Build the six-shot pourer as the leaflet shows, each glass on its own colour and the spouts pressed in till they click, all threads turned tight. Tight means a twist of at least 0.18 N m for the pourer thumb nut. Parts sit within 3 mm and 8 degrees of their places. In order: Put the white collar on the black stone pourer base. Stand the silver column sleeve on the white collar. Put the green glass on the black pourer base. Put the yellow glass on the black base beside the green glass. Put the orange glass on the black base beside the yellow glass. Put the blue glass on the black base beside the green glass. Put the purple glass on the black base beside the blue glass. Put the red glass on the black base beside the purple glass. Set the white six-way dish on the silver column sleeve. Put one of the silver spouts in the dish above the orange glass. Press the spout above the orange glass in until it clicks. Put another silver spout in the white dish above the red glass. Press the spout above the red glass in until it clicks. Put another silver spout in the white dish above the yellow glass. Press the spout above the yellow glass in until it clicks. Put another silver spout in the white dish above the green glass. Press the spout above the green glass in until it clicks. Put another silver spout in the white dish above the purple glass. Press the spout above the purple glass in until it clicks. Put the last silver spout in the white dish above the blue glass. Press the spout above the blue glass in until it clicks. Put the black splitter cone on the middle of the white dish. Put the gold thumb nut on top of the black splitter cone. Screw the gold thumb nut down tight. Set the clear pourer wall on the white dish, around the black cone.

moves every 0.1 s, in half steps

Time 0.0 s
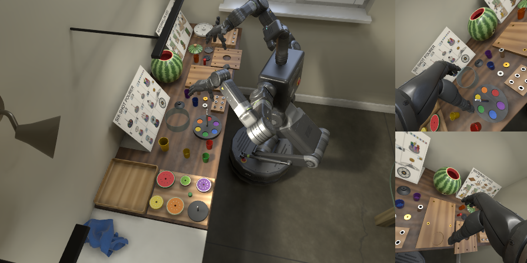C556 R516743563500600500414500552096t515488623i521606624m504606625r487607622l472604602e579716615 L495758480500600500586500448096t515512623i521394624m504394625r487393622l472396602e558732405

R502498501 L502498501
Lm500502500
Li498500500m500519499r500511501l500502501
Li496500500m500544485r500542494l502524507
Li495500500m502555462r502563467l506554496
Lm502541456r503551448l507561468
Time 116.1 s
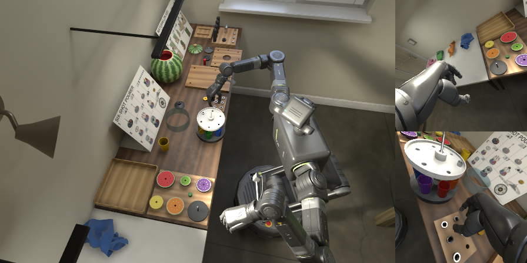C556 R513810509510598482412500452024t515520625i516574625m506543574r490540566l478539559e604764549 L521746314500600500599500512033t515487625i515420626m506457574r490459566l478461559e591748279

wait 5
R500500497
hold
hold
R500498500
hold
R500502500t500507500i500495500
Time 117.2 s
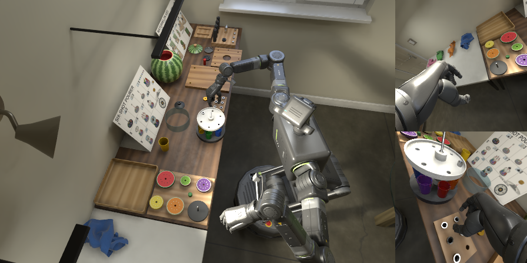C556 R513810508510598482412500452024t515520625i516574625m506543574r490540566l478539559e603764549 L521746314500600500599500512033t515487625i515420626m506457574r490459566l478461559e591748279

R500508500
R500514500t500507500
R498520499t500506500i500495500
R500520500t500505500i500495500
R500516500t500505500i500495500
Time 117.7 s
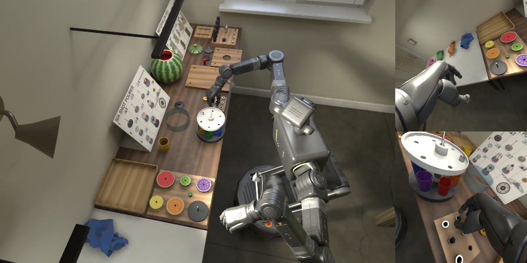C556 R513815508510598482412500452009t515530625i516566626m506543574r490540566l478539559e603764549 L521746314500600500599500512033t515487625i515420626m506457574r490459566l478461559e591748279

R500510500t500505500i500495500
Rt500501500i500495500
Ri500495500
Ri500494500
Ri500496500
Rt500510497i501493497m500500499l501500499
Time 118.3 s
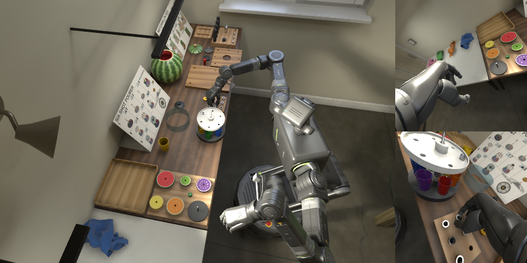C556 R513815508510598482412500452006t515531625i516560626m506543574r490540566l478539559e603763549 L521746314500600500599500512033t515487625i515420626m506457574r490459566l478461559e591748279

Rt501518494i502487494m500500497r500500497l501500497
Rt502523492i503482492
Rm500500497r500500497
R500498500m500500497r500500497l501500498
R500488500m500500497l501501498
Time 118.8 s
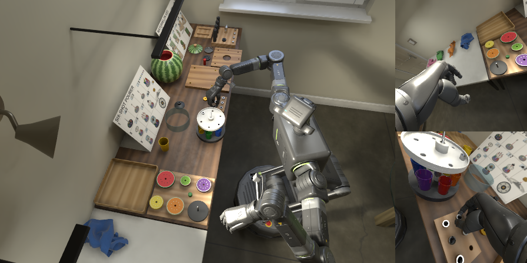C556 R513816508510598482412500452003t515533624i516559625m506544570r490540562l479539556e603763549 L521746314500600500599500512033t515487625i515420626m506457574r490459566l478461559e591748279

R500476500m500500497r500500497l500501498
R498464499m500500497r500500497l500500498
R500458497
R500452497i503481493m500500497r500501498l500501498
R500442493
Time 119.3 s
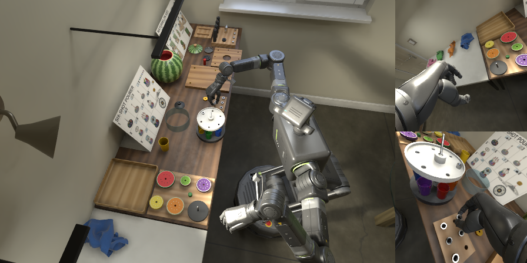C556 R513807508510598482412500452003t515533624i516559625m506544566r491540558l479540553e603763549 L521746314500600500599500512033t515487625i515420626m506457574r490459566l478461559e591748279

R496422485t502520493m500500497r499501498l500501498
R496402475
R494386468
R493384460m500501499r500502499l500501499
R488412433
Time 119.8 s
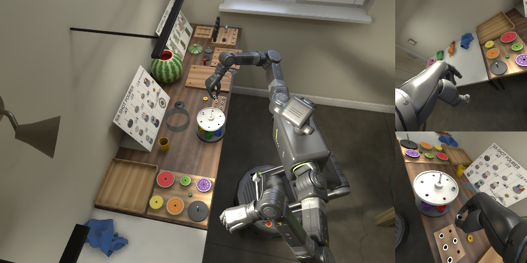C556 R512783502510598482412500452003t515533624i516559625m506544563r490541556l478541551e595763550 L521746314500600500599500512033t515487625i515420626m506457574r490459566l478461559e591748279

R484452408
R484496405
R487524425
R492538454
R497536480
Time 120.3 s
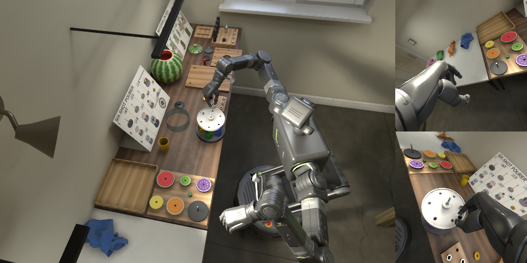C556 R508782483510598482412501452004t515533624i516559625m506545563r490542556l478542551e582762548 L521746314500600500599500512033t515487625i515420626m506457574r490459566l478461559e591748279

R501520496
R503506500
R502500501499500502500
hold
hold
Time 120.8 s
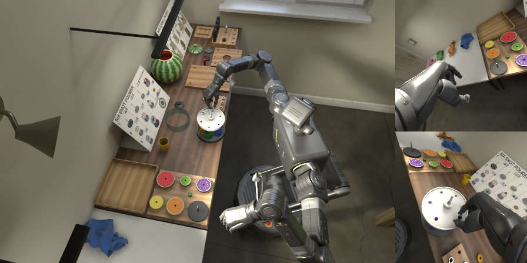C556 R508784482510598482412500452004t515533624i516559625m506545563r490542556l478542551e583763549 L521746314500600500599500512033t515487625i515420626m506457574r490459566l478461559e591748279

hold
R501500498
R501502498
R503506500
R502510501
R502512501
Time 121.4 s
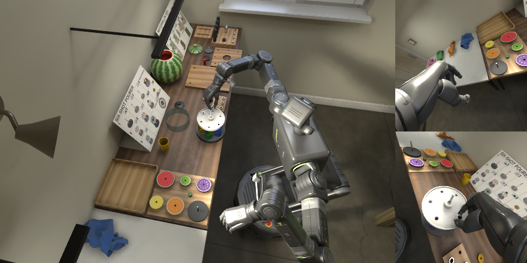C556 R508786482510598482412500452004t515533624i516559625m506545563r490542556l478542551e584763549 L521746314500600500599500512033t515487625i515420626m506457574r490459566l478461559e591748279

R501512498
R501510498
R500510500
R502510501
R503510500
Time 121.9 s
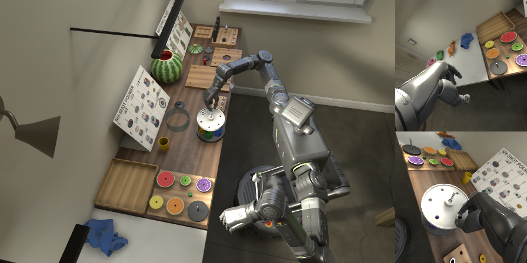C556 R508789482510598481412500452004t515533624i516559625m506545563r490542556l478542551e585763549 L521746314500600500599500512033t515487625i515420626m506457574r490459566l478461559e591748279

R501510498
R500506500
hold
hold
hold
Rt501512497i502488496
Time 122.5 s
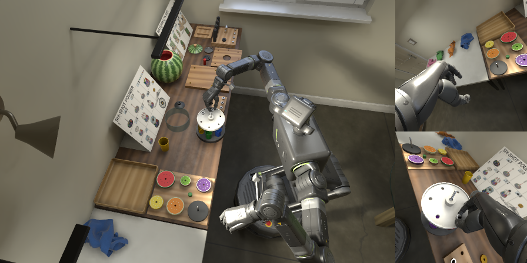C556 R508791482510598481412500452004t515533624i516559625m506545563r490542556l478542551e585763549 L521746314500600500599500512033t515487625i515420626m506457574r490459566l478461559e591748279

Rt500502499i500498499
Rt500499500i500501500
Rt500499500i500501500
Rt500498500i500502500
Rt500498500i500502500
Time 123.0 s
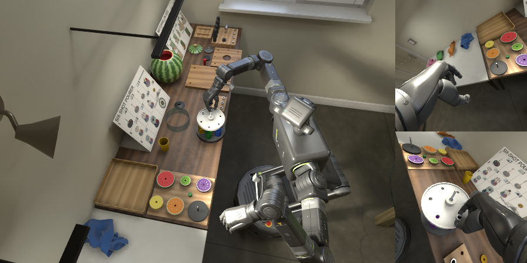C556 R508791482510598481412500452007t515531624i516562626m506545563r490542556l478542551e585763549 L521746314500600500599500512033t515487625i515420626m506457574r490459566l478461559e591748279

Rt500496500i499504500
Rt500495500
hold
Rt499496500
R502496501t499496500
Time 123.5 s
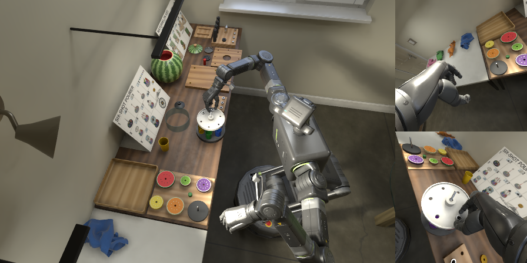C556 R508791482510598481412500452012t516528624i515565626m506545563r490542556l478542551e585763549 L521746314500600500599500512033t515487625i515420626m506457574r490459566l478461559e591748279

R502490501
R505484504
R512482507t499498500
R520486510t499502500m500500502r500499502l500499501
R522494511t500503500m500500504r500497503l501498505
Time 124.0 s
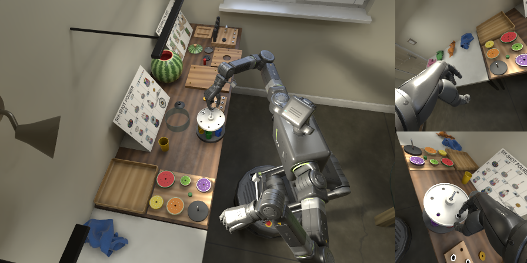C556 R511788484510598482412500452014t515525624i515566626m506545564r490542557l478541551e587762549 L521746314500600500599500512033t515487625i515420626m506457574r490459566l478461559e591748279

R517502510m500499504r500498506l500499504e518504503
R509512504m500499507r500499504l501498504e512508501
R504518501m500500504r500500503l500499504
R503524500m500501504r500500502l501499504
R503528500m500500502r500500502l500500502
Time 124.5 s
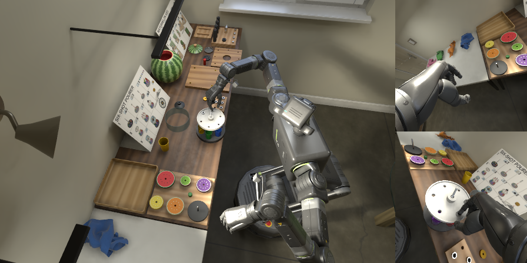C556 R512789485508598481412498452012t515527624i515565625m507544570r490540562l479539558e590763549 L521746314500600500599500512033t515487625i515420626m506457574r490459566l478461559e591748279

R503530500i500501500m500500502r500500502l500500501
R504530501502498494500r500500502
Ri500503501m500500502
R504524501
R504516501
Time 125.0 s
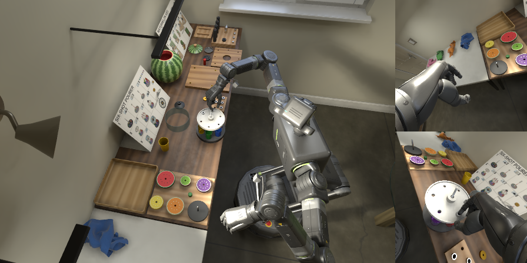C556 R512789485507598480412496452011t515527624i515564624m507544573r490540565l478539559e591763549 L521746314500600500599500512033t515487625i515420626m506457574r490459566l478461559e591749279

R504504501i500503502
R504494501i500503502
R503486500
R501488498i499502500
Ri500499499
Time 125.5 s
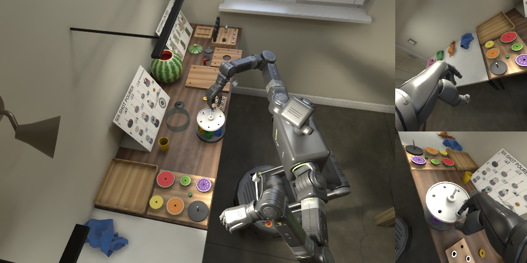C556 R512787485510598481413500451013t515527624i515568626m507544574r490540565l478539559e589763549 L521746314500600500599500512033t515487625i515420626m506457574r490459566l478461559e591749279

hold
Rr500500501l501500501
hold
hold
hold
Rm500500501
R500500500
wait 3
R506490512t500495500i500505500
R513484530t500492500i500508500
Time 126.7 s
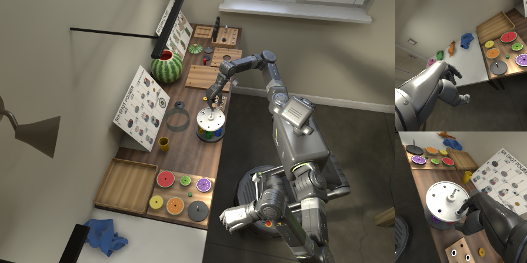C556 R513787486510598482413500451016t515525624i516569625m507544575r490540566l479539560e590763549 L521746314500600500599500512033t515487625i515420626m506457574r490459566l478461559e591749279

R524486558
R534496578
R540510593e580512497
R542528597
R536558582
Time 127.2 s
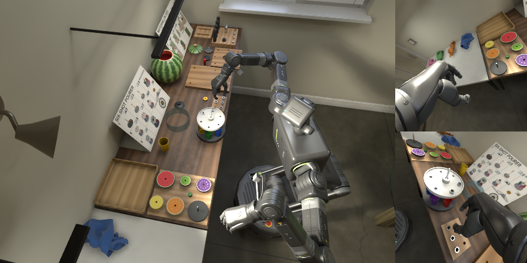C556 R522790507510598481413499452024t515520624i515574625m507544575r490540566l479539560e606765549 L521746314500600500599500512033t515487625i515420626m506457574r490459566l478461559e591748279

R526584562
R517586543
R513576532
R507558518
R502540507
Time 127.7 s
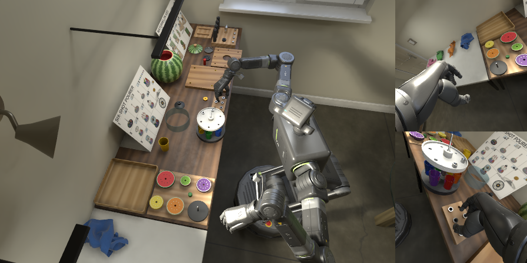C556 R525808516510598481413500451024t515520624i515574625m507544575r490540566l479539560e617765547 L521746314500600500599500512033t515487625i515420626m506457574r490459566l478461559e591748279

R502520501
R500506500
hold
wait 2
R500506497501502498500t500502500i500498500
R498514496t500505500i500495500
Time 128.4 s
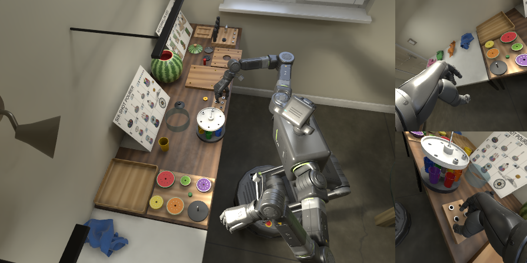C556 R525811516510598482412500452024t515520624i515574625m507544575r490540566l479539560e617765547 L521746314500600500599500512033t515487625i515420626m506457574r490459566l478461559e591748279

R500520497e500506500
R498522499t500504500i500495500
R498518499t500503500i500495500
R500514500t500503500
Rt500503500i500495500
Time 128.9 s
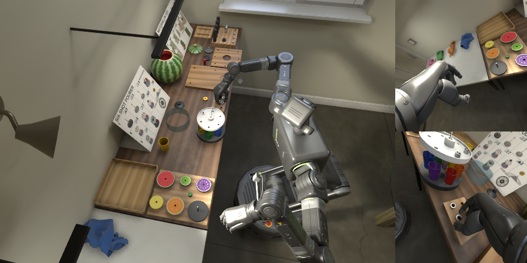C556 R525816516511598482412501452014t515526624i516566625m507544575r490540566l479539560e617765547 L521746314500600500599500512033t515487625i515420626m506457574r490459566l478461559e591748279

R500502500t500503500i500495500
Rt500504500i500495500
Ri500494500
Rt500504500i501493499
Rt500501500i501493499
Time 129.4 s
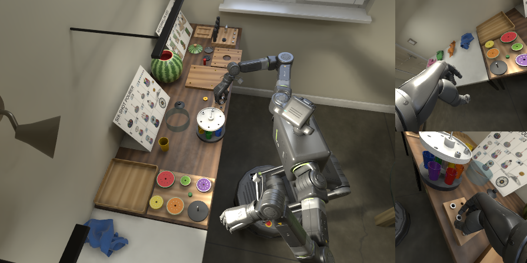C556 R525815516510598482412500452008t515530624i515562626m507544575r490540566l479539560e617765547 L521746314500600500599500512033t515487625i515420626m506457574r490459566l478461559e591748279

Rt500499500i501493499
Rt500504499i501495499
Rt501512497i502489496m500500497r500501498l500500498
R502496501t502520494i503483493r500500497l500500497
R500484500500500500500t502521493i503482492m500500497r500500497
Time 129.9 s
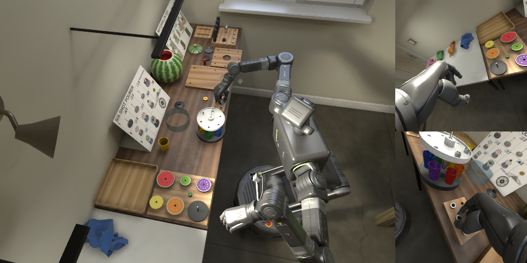C556 R525816516510598482412500452005t515530624i517557625m507544573r490540565l479539559e617765547 L521746314500600500599500512033t515487625i515420626m506457574r490459566l478461559e591749279

R500470500t502520493i503481492m500500497r500500497l501500497
R501460498i502481492m500500497r500500497
R500454497m500500497r500500497l501501498
R496450492t505518494m500500497r500500497l500500498
R486440479
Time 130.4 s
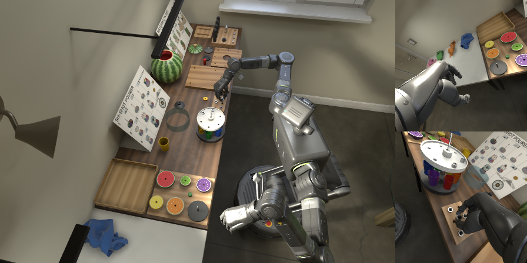C556 R525806516510598482412500452003t513533624i521557626m507544568r490540560l479540554e616765547 L521746314500600500599500512033t515487625i515420626m506457574r490459566l478461559e591748279

R475426461t507518494i499481492m500500497r500501497l500500498
R465412444e433500512
R458402433t506519494m500500497e413500512
R449406424r499501499l500501499
R443420412
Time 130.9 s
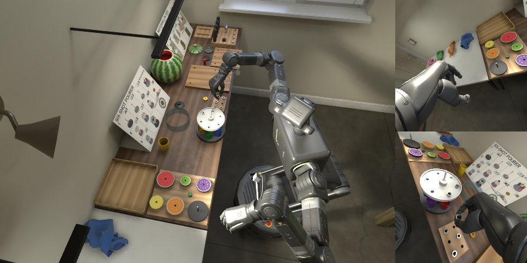C556 R516784502510598482412500452003t516532624i520558626m507544564r490541557l479540552e599764549 L521746314500600500599500512033t515487625i515420626m506457574r490459566l478461559e591748279

R437440400t505519493i499480491m500501499r499501499l500501499
R432464394
R430482390
R432496391t501519493i503482492r500502499l500501499
R441510403
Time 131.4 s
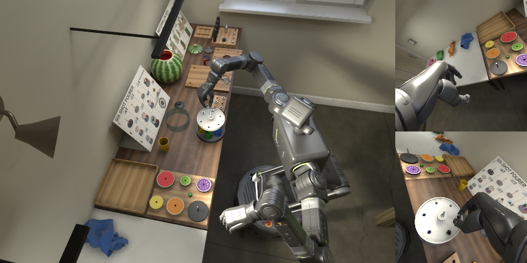C556 R499776475511598482412501452004t520532624i516558625m507545563r490542556l478541551e567761544 L521746314500600500599500512033t515487625i515420626m506457574r490459566l478461559e591748279

R452526421
R470538450e462500481
R487540478t498518494
R499528494
R502512501
